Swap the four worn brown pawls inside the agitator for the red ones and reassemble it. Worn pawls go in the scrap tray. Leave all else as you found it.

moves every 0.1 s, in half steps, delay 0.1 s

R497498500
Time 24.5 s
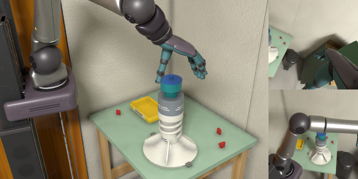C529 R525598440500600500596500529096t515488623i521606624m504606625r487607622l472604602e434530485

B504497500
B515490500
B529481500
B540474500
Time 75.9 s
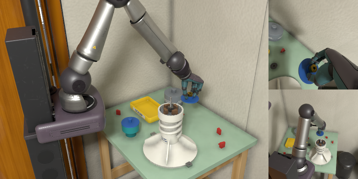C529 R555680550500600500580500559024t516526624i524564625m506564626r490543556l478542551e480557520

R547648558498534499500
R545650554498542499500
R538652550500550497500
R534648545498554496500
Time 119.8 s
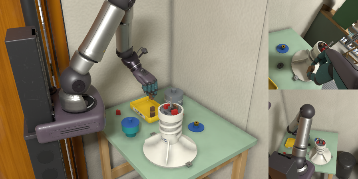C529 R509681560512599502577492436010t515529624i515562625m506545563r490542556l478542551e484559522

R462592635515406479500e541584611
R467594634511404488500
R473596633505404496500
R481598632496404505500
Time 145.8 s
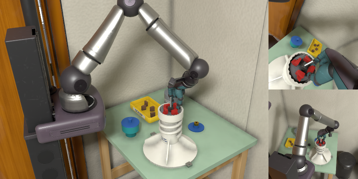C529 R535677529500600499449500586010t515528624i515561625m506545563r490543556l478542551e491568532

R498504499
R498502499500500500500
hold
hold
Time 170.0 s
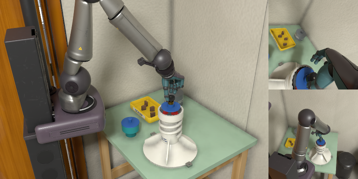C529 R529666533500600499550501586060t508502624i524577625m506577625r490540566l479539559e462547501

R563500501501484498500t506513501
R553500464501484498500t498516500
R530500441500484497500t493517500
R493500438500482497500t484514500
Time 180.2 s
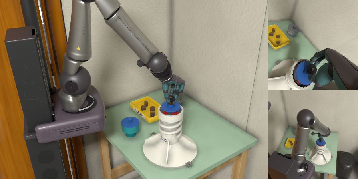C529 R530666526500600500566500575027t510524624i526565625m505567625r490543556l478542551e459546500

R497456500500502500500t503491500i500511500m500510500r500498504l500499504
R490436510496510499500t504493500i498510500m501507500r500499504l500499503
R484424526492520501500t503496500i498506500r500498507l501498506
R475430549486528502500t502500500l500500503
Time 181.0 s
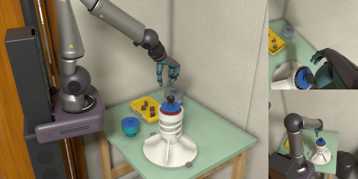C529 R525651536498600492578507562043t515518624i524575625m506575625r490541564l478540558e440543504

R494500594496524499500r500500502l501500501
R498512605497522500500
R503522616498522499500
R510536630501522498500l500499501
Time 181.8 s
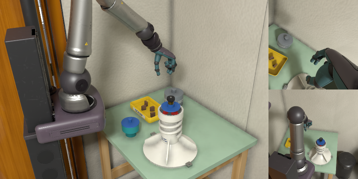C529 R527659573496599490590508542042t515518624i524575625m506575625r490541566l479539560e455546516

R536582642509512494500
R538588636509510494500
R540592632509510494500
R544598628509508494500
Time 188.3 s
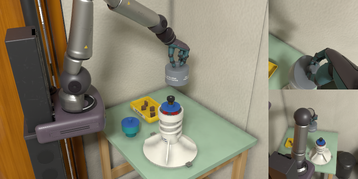C529 R540644563500600500587500549020t515527624i524562625m507562625r490543556l478542551e456546504

R461458352499492502500
R459470352500492500500
R458492366501492498500
R462514389501492498500
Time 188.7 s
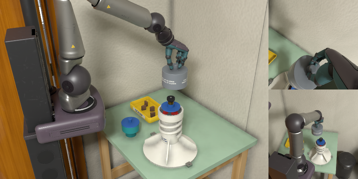C529 R535637540500600499586501552020t515527624i524562625m507562625r490543556l478542551e439543503

R473540424
R484560454
R494574478
R497578490
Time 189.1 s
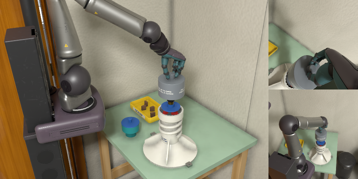C529 R530642526501600499584500554020t515527624i524562625m507562625r490543556l478542551e434543505

R498572496
R497560498
R498538499
R498520499
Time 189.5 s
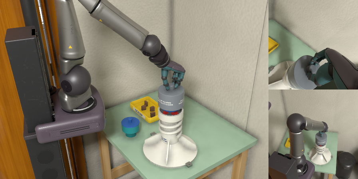C529 R530653525500600499584500555020t515527624i524562625m507562625r490543556l478542551e443544500

hold
Rt504530489
hold
hold
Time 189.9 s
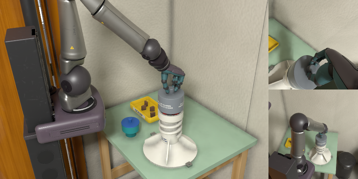C529 R530656525500600499584500554020t515527624i524562625m507562625r490543556l478542551e445544499

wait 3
R497500500
hold
hold
R500498500
hold
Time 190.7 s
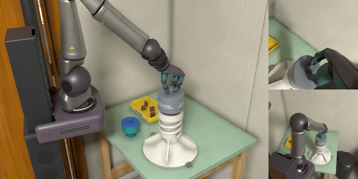C529 R530656525500600499584500554020t515527624i524562625m507562625r490543556l478542551e445544499

hold
R500502497502500501500
R501506496
R501510496t505530488
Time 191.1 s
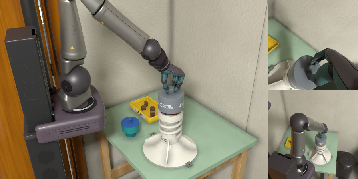C529 R530656525500600499584500555020t515527624i524562625m507562625r490543556l478542551e445544499

R501514496
R500518497
R498524499
R498528499
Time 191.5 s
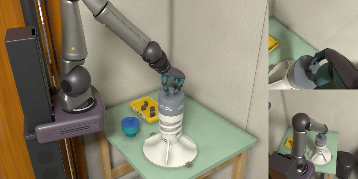C529 R530659525500600500584500555019t517528624i525562625m507562625r490543556l478542551e448544498

R498532499
R498534499t502530489
R498534499
hold
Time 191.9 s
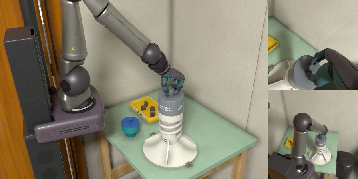C529 R530660525501600500584500554019t517527624i524562625m507561624r490543556l478542551e450544496

hold
R504502501500500500500
hold
hold
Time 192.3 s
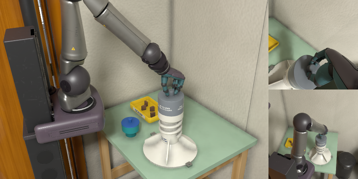C529 R530660525500600500584500554019t517527624i524562625m507561624r490543556l478542551e450544497

R504502498
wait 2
R501500498
hold
R498498499
R498496499
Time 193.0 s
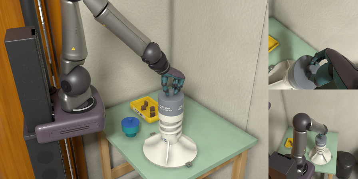C529 R530659525500600500584500554020t517527624i524562625m507561625r490543556l478542551e449544497

R498494499
R498492499502500501500
hold
hold
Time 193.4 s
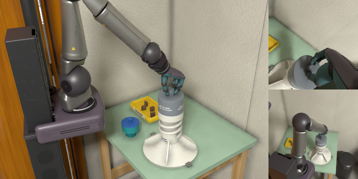C529 R530659525500600500584500554020t517527624i525562625m507562625r490543556l478542551e448544497

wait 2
R498492499t501520494i498491497m499490496
Rt500505499i499498499m500498499
R498490499t500499500i500502500m500502500
R498488499t500497500i500504500m500504500
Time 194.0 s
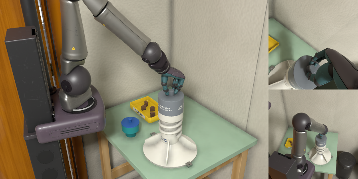C529 R530659525500600500584500554022t516526624i524563625m507562626r490543556l478542551e448544497

R498484499t500495499i500507500m500508499r500500501l500500501
R498478499t499489499i500512500m500514499r500500503l500498504
R498466499t499492500m500511500r500497505l500499503
R498456499t499496500r500498506l501498505
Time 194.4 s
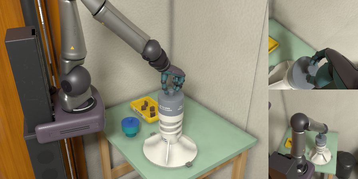C529 R530656525500600500584500554040t516518624i524573625m507573625r490542558l478541553e446544499

R498454499i499502500r500499503l500500503
R497460498t500502500m499500500r500500502l500500503
R498474499r500500502l500500502
R498486499
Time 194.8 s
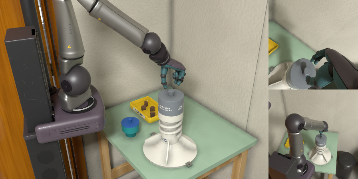C529 R530649525500600501584500554045t515517624i524576625m506577625r490540562l478540557e440543502

Rr500500502l501500501
Rr500500502l501500501
Rr500500502
hold
Rr500500501l500499501
Rt499494501i500509500m500503500r500500502
Rt499476500i500527496m500518499r499501515l500499507
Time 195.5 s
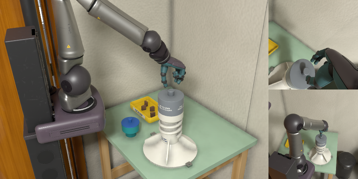C529 R530648525500600500584500554044t515518624i523576625m506577625r490540566l479540559e439543503

Rt498460493i498538491m499537493r497524541l499506528
Rt500457485i498542483m498545486r496566545l495539545
Rt500468483i498529485r498581525l490579523
Rt499484488i499516490m499518490r500564501l490576499
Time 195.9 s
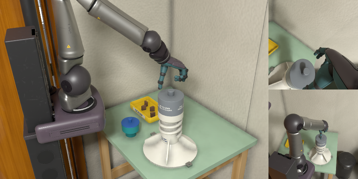C529 R530648525500600500584500554096t514481620i522614617m505610620r488561607l478545589e439543503

Rt501494493m500509494r501533490l494549479
Rt501498497r501514493l500517486
R498498499t501503502i500494505m500494505r500498504l504496504
R496492505t500511509i500488510m500488510r500489509l504493508
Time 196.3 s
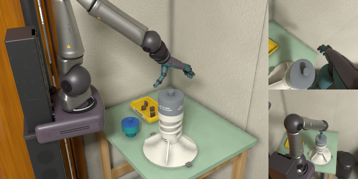C529 R530648525500600500584500554096t515464607i521630607m504630609r488629606l468623585e439543503

R493488513497498500500t500511509i500487510m500488510l502491509
R484500533492490504500t500510508i500487509m500488509r500487508l501491508
R474522553487482508500t500506504i500494504m500494504r500495503l500495504
R459552574483474510500t500504502i500495503m500494503r500496503l500495503
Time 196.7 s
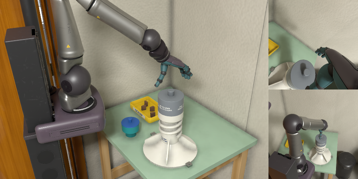C529 R529647528499600498583502556096t515476617i521615619m504615621r487614617l472611597e438543503

R447576587480470510500t500504502i500496502r500498502l500498501
R436594592480470510500t500505503m500497501
R430604590481470509500t500503501i500495502m500496501
R426608582485474507500t500496498i500499501m500499501
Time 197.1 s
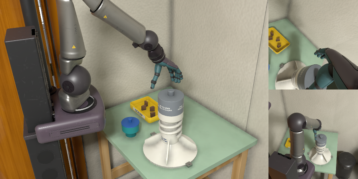C529 R522657539494599489574512566096t515481619i521610621m504611623r488612619l472608599e445544501

R422610574488478503500t500502501i500501500m500501500
R420608563494482501500t500513504i500496501m500498500
R416608555498484499500t500504502i500501500m499500500
R410612546506490499500i500501500
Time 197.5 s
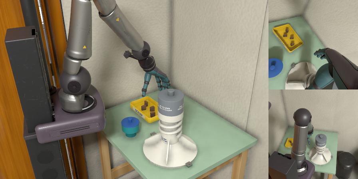C529 R511674551493598480565519574096t515484621i521609622m504610623r488611620l472608599e459546506

R406616538511494495500i500503499m500502500
R402618526516498494500
R405616513523502492500
R414606500524506490500
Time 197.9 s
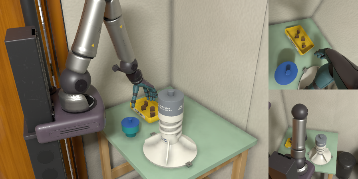C529 R496692558495599485562515577096t515485621i521610622m504610623r488611620l472608599e469552525

R425596491526508491500
R448578490520508492500
R467564491
R485540494
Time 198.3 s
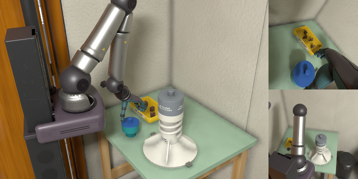C529 R484709558499600497565503576096t515484621i521610622m504611623r488611620l472608599e487571543

R492522497
hold
hold
hold
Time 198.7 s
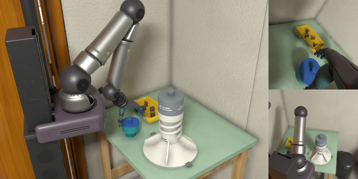C529 R483714558500600500566500575096t515484621i521610622m504611623r488611620l472608599e493580548

R501512498t500502501i500495502m500495502r500494502l500495504
R501524498t500504502
R501534498i500495502m500495502r500494501
R500534497t500503502m500496501r500494500l500497502
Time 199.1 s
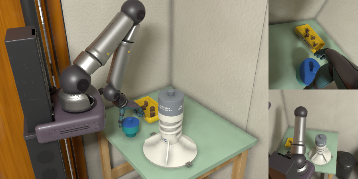C529 R483715558500600500566500575096t515486622i521606623m504607625r488607621l472605602e494582549

R500526497t500503501i500499501m500494500r500495500l500497502
R500518497t500503501i500499501r500494500l500497502
Rt500506501i500503499m500495500r500494500l501496502
Rt500507501m500495500r500495500l501496502
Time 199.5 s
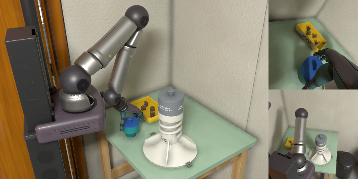C529 R483720558500600500566500575096t515489623i521605624m504601625r488600621l472601604e497588551

Rt500501500m500495500r500494500l500496502
Rm500495500r500494500l500496502
Rt500505502i500497501m500499500r500501500l500499500
Rt500510503i500495501
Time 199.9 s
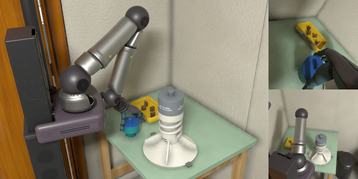C529 R483720558500600499566500575096t515490623i521606624m504596625r488593621l472596607e497588551

Rm500499500r500503500
hold
Rt501508502i500498501m500498500
R498500499t501509502i500497501
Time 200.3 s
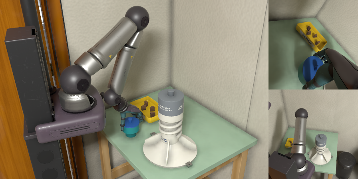C529 R483720558500600500566500575090t514493625i521602626m504595625r488595621l473593608e497588551

Rt501511502i500496501m500497500r500499500l499503499
hold
Rt500511502i500493502m500495501
Rt500512501i500493502m500494500r500499500
R498496499
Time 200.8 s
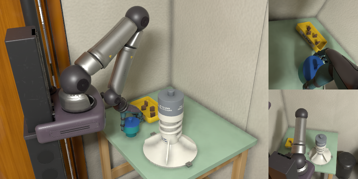C529 R483720558500600500566500575087t515496625i521602626m504595625r488594621l472595607e497588551

R500480497t500514502i500491502m500494500l500499500
R501454498t500515502i499491502m500494500
R507416500t500517502i499491502m500493500
R513382502t501519502i499491502
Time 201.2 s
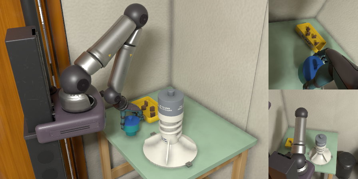C529 R483717558500600500566500575085t514497625i521600626m504595625r488594621l472594607e496585550

R524360505500502500500
R534350505500504500500t500520501i500490502m500492500
R548346502500510500500
R557344499500516500500
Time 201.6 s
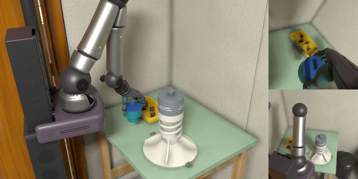C529 R487696559500600500567500575084t515498625i521600626m504595625r488594621l472594607e479560534

R565342495500524500500
R571344487500530500500
R576348480500532500500
R579354473500532500500
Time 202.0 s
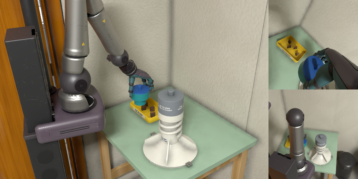C529 R497672559500600500575500566084t515499625i522599626m504595625r488594621l472594607e450545511

R581360460500532500500t500518502i499491502m501491500
R586366446500530500500
R589374428500524500500
R589384414500516500500
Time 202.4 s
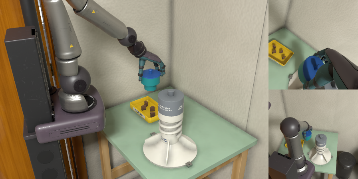C529 R510651553500600500585500552084t514498625i521600626m504595626r488594621l472594607e431544500

R584404398500504500500
R577426386500496500500
R562458390498488499500
R548490402498486499500
